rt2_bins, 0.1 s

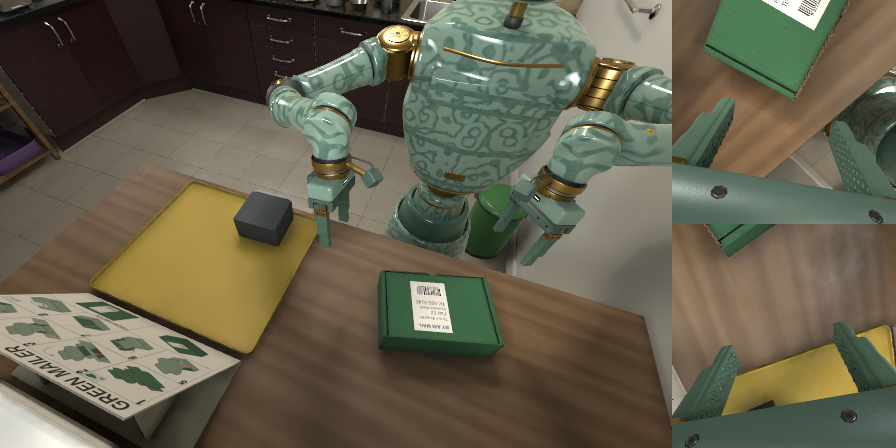R 562 -241 212, 23 14 -96, 97 -10 22, 80. L 488 97 219, 20 -10 -97, -86 -49 -13, 80. Base. Camera 940 -121 702, -61 -19 -77, -32 95 2

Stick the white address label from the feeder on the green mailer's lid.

0 128 128 128 128 128 128 69 128 128 128 128 128 128 70 128 128 128
